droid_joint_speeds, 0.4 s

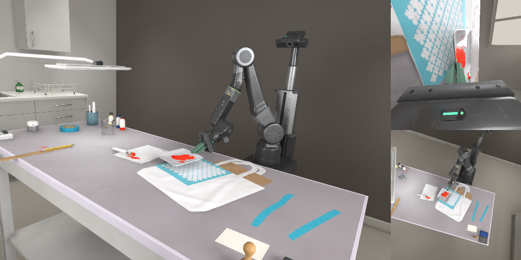R joints 47 34 120 134 43 -70, 467 -216 47, 86 -22 -46, 45 -11 89, 4. Torso joints 453. Camera 1458 490 450, -79 -57 -23, -59 80 7

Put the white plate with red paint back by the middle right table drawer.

[0.03, 0.04, 0.04, 0.06, 0.15, -0.10, 1.00, 0.000]
